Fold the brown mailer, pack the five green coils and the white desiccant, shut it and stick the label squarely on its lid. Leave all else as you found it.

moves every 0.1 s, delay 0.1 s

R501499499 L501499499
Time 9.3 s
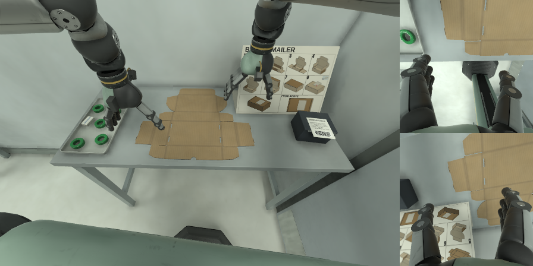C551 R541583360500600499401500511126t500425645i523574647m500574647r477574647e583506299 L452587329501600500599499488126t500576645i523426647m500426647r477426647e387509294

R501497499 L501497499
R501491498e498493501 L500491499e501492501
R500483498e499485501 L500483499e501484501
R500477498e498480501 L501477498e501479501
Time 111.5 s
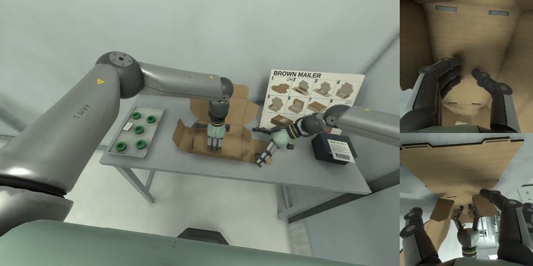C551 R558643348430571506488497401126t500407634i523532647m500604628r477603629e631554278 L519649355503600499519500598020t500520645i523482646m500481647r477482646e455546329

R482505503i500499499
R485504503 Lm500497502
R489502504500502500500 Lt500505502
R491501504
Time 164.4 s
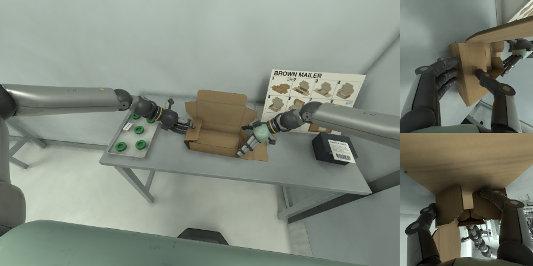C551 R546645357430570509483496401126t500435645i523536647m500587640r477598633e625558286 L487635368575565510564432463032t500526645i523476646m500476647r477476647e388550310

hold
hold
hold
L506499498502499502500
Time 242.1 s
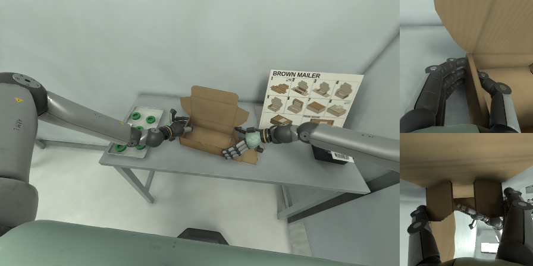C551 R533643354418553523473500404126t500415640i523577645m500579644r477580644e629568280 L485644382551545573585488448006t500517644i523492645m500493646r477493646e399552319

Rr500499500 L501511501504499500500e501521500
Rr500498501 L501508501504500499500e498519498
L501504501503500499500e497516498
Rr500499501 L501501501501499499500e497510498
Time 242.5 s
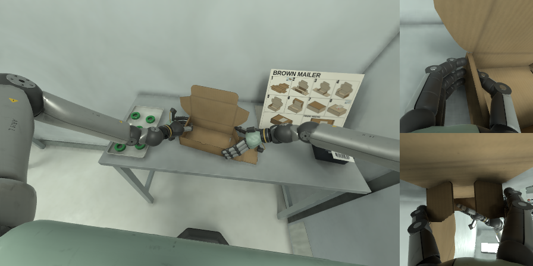C551 R533642354418553523473500404126t500415640i523577645m500579644r477580643e629567279 L485643382551547572585487448006t500517644i523492645m500493646r477493646e397553317

Rt500501501 L501499500500499499500e496507497
Rr500498502 L501498499
Rr500497502
Rr500496502 L500499499501500499500
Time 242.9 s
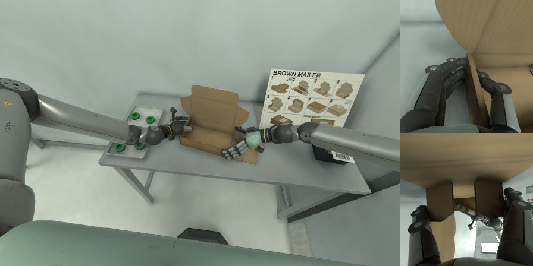C551 R533643353418553523473500404126t500414640i523577645m500579644r477581644e629567278 L485643381551548572585486449006t500517644i523492645m500493646r477493646e395554315

hold
Rr500497501 L500499499
Rr500499500
Rr500500499
Lt500497499m500502499r500502499
Lt500499500m500501500r500501500
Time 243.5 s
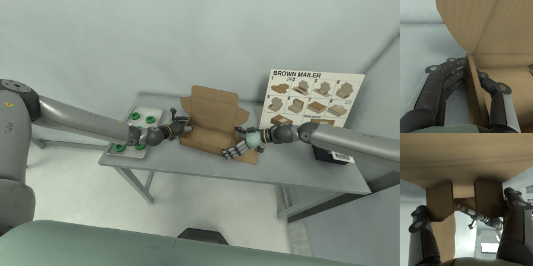C551 R533643353418553523473500404126t500414640i523577645m500579644r477579644e629567278 L485643381551547572585486449007t500517644i523492645m500492646r477492646e395555315

Rr500500501 Lt500501500i500499500m500499500r500499500
Rr500498502
Rm500500499r500500501 Lt500501500i500498500m500499500r500499500
Rr500498501 Lt500501500i500498500m500499500r500499500
Lt500505500i500494500m500494500r500494500
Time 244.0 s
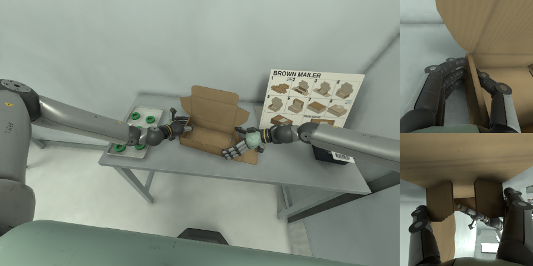C551 R533643353418553523473500404126t500414640i523577645m500579644r477580644e629567278 L485643381551547572585486449010t500519644i523491645m500491647r477491646e395555315

Rr500497501 Lt500506500i500491501m500489500r500489500
Rm500500501 Lm500489500
Lt500502500i500494501m500493500
hold
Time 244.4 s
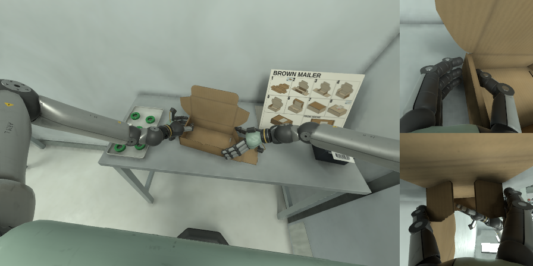C551 R533643353418553523473500404126t500414640i523577645m500580644r477579644e629567278 L485643381551547572585486449026t500524644i523482646m500481647r477481646e395555315

Lt500498500
L500499499
L500497499e498504499
L500495499i500499500e495506497
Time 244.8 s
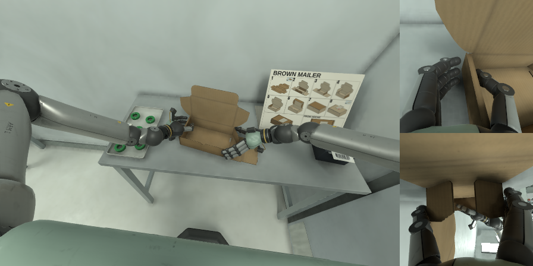C551 R533643353418553523473500404126t500414640i523577645m500580645r477579644e629567278 L485643381551547572585486449025t500523644i523481646m500480647r477480646e394555314

L500495499e495503496
L500495500e497503498
hold
hold
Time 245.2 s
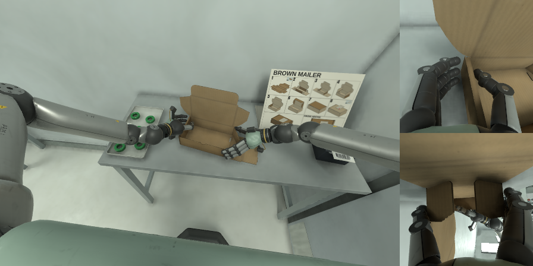C551 R533642353418553523473500404126t500414640i523577645m500580645r477579644e629567278 L485641381551547572585486449025t500522644i523480646m500480647r477480646e392555313

hold
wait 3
L499499498
hold
hold
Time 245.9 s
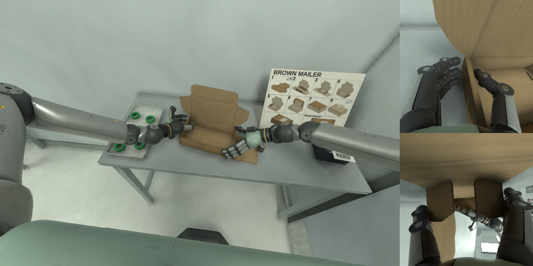C551 R533642353418553523473500404126t500414640i523577645m500580645r477579644e629567278 L485640381551547572585486449025t500522644i523480646m500480647r477480646e392555313

hold
L498490493
L496481487
Rr500500501 L496478486499499501500e486492490
L498478489498497503500e488494491
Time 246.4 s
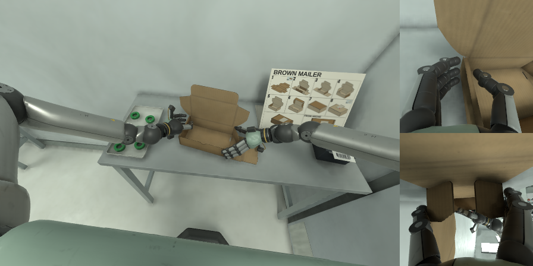C551 R533642353418553523473500404126t500415640i523577645m500580645r477579644e629567278 L484635378551547572585486449025t500522644i523480646m500480647r477480646e387552309

Rr500499500 L501477494497495505500e497486498
Rr500499500 L504477497497495507500
Rr500502498 L509483497498496506500
Rr500501499 L512491496498497503500
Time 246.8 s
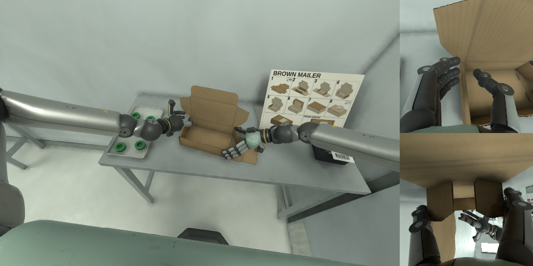C551 R533643354418553523473500404126t500415640i523577645m500580645r477580644e629567278 L485627376542553573589491455025t500522644i523480646m500480647r477480646e388547310

L512499495499498501500
Rr500498502 L510503496
Rt500501501r500498501 L505503497
hold
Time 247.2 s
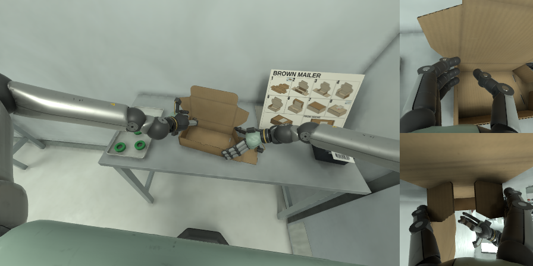C551 R533643353418553523473500404126t500415640i523577645m500580645r477582643e629567278 L490627374540555573590492457025t500522644i523480646m500480647r477480646e392547313

Rr500495502
Rt500502501r500495502 L500499499
Rr500494503 L500500499
Rm500500499r500494503 L499502499
L497504499
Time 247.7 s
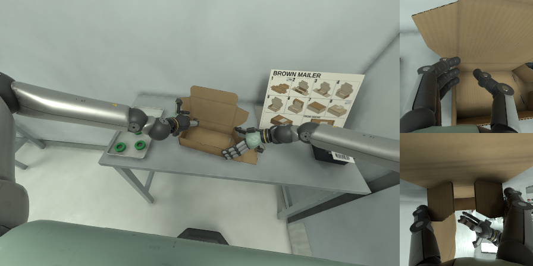C551 R533643353418553523473500404126t500415640i523577645m500580645r477579644e629567278 L490627374540555573590492457025t500522644i523480646m500480647r477480646e392547313

L497505499500499500500
L499506499
L500507498
L500510498r500499501
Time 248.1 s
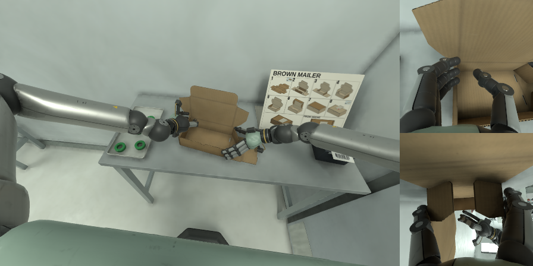C551 R533643354418553523473500404126t500415640i523577645m500579644r477578645e629567278 L489629374539555574591492458025t500522644i523480646m500480647r477481645e392548314

L499512498r500499502
L500514497
L500514497r500497503
L500513497498501500500
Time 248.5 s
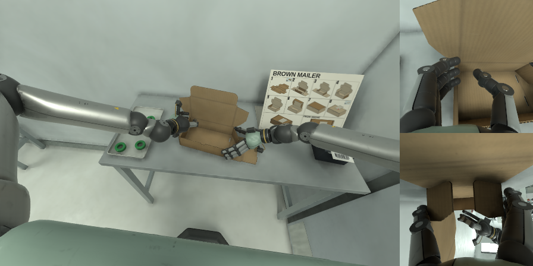C551 R533643354418553523473500404126t500415640i523577645m500579644r477578645e628568279 L489629375538554575591493459025t500522644i523480646m500480647r477482645e393549314

Lr500496503
Lr500495503
R501500500 Lr500494504
R507499498
R515498495 Lr500493504
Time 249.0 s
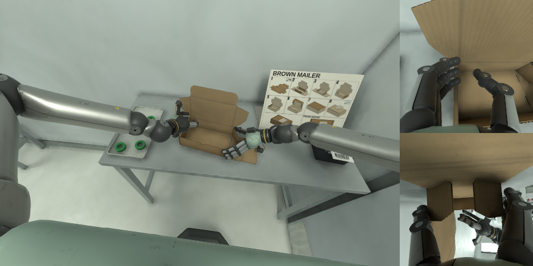C551 R534643354418553523473500404126t500415640i523577645m500579644r477577646e629567278 L489629375538554575591493458025t500522644i523480646m500480647r477483645e393549314

R519498494m500500501r500503499 Lr500492504
R519498495r500506497
R519498495r500505498 Lr500492504
R517498495r500502499 L500512498r500491504
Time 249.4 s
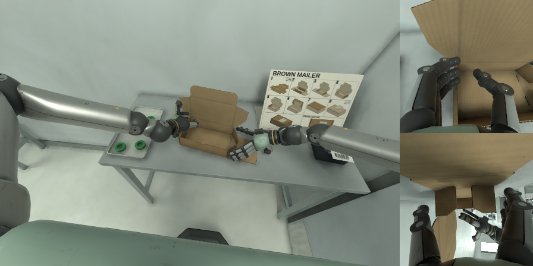C551 R543642351418553523473500404126t500416641i523577645m500580644r477580644e633566273 L489629375538554575591494458025t500522644i523480646m500480647r477482646e393549315

R510498497r500499500 L500506497
L501499496r500491504
L501492497
L501485497
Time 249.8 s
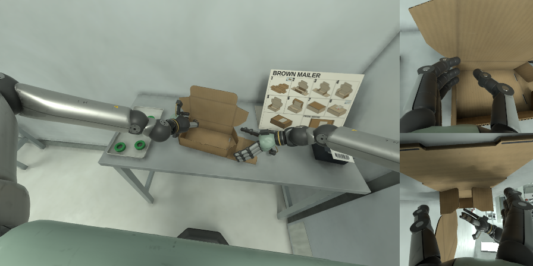C551 R545642350418553523473500404126t500416641i523577645m500580645r477579644e634565270 L490628373539556574590493458025t500522644i523480646m500480647r477475649e392548313

L502481496r500501499
L502482496r500505497e501489500
L501489498r500506497e502493501
Le502497501
